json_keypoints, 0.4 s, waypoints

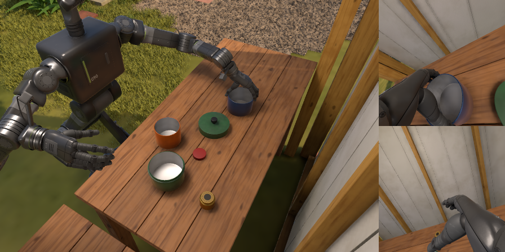R 474 -343 1238, 43 78 -46, 90 -37 22, 96, tips 15 -12 123, 21 106 124, 4 106 125, -13 107 122, -28 104 102. L 593 355 931, 1 0 -100, -94 -33 -1, 96, tips 15 24 116, 21 -111 121, 4 -112 121, -13 -109 121, -28 -105 102. Base. Camera 932 -595 1792, -38 56 -73, 84 54 -3
{"right": {"points": [422.6, -436.5, 1293.1, 421.3, -321.5, 1225.7, 526.2, -364.2, 1250.7], "thumb": [15.0, -12.0, 123.1], "index": [21.1, 105.7, 124.2], "middle": [4.0, 106.3, 125.3], "ring": [-12.5, 106.7, 121.6], "little": [-28.1, 104.4, 102.2]}, "left": {"points": [592.2, 354.5, 1051.0, 538.6, 335.4, 930.4, 647.9, 374.2, 931.5], "thumb": [15.2, 24.3, 116.4], "index": [21.2, -111.3, 120.6], "middle": [3.8, -111.9, 121.0], "ring": [-12.7, -108.8, 120.5], "little": [-27.8, -104.6, 102.0]}, "base": [0.0, 0.0, 0.000]}

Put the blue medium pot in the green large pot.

{"right": {"points": [422.4, -436.4, 1293.3, 421.3, -321.5, 1225.7, 526.1, -364.2, 1250.9]}, "left": {"points": [592.2, 354.8, 1050.2, 538.6, 335.7, 929.7, 647.9, 374.5, 930.7], "thumb": [15.7, -17.1, 124.8], "index": [20.3, -85.8, 127.2], "middle": [4.6, -99.7, 123.9], "ring": [-12.0, -102.2, 122.4], "little": [-27.8, -103.5, 103.1]}, "base": [0.1, -0.1, 0.000]}
